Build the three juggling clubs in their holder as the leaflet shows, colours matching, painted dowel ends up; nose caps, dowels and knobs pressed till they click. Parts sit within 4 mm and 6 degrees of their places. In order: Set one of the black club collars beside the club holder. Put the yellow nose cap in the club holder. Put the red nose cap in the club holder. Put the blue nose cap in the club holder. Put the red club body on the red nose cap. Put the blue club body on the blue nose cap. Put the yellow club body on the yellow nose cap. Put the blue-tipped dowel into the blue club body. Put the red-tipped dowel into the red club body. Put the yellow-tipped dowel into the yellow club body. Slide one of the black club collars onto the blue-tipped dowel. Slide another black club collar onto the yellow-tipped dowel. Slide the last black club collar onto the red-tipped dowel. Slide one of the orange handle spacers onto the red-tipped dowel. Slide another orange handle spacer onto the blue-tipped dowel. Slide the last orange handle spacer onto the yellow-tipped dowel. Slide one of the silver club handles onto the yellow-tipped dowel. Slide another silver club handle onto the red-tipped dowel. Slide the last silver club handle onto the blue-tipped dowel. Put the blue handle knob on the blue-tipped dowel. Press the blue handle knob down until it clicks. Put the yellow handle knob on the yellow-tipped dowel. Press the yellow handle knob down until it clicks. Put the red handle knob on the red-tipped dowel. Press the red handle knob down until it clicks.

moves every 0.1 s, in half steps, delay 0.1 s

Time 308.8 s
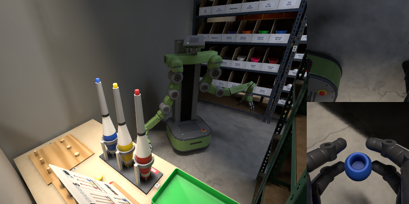C527 R471777517509551415401500490023t518478645i518518644m482526647r482474647e520692586 L736714608500600500552500415126t518574647i518426647m482426647r482574647e661665613

R500460500e495456498 L500460500e500458500
R500468500e485454496 L500470500e498464501
R500478500e488466497 L500480500e498474501
R500488500e497486499 L500488500
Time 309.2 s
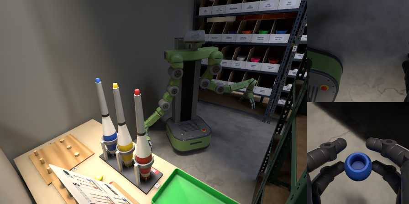C527 R471770517509551415401500490023t518478645i518518644m482526647r482474647e517683586 L736708608500600500552500415126t518574647i518426647m482426647r482574647e661657613

hold
hold
hold
hold
R501474497497496504500t500504499i500495499m500486496r500514496
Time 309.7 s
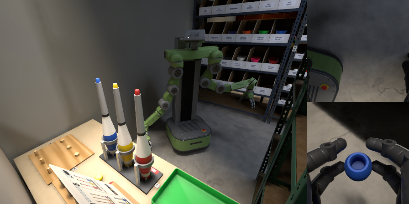C527 R471770517509551415401500490023t518478645i518518644m482526647r482474647e518683586 L736707608500600500552500415126t518574647i518426647m482426647r482574647e661657613

R500444491495494509500t500505498i500494498m500484495r500516495
R501420488493490512500
R502406486489488514500t500495502i500508503m500497500r500503500
R501398484488488517500t500494503
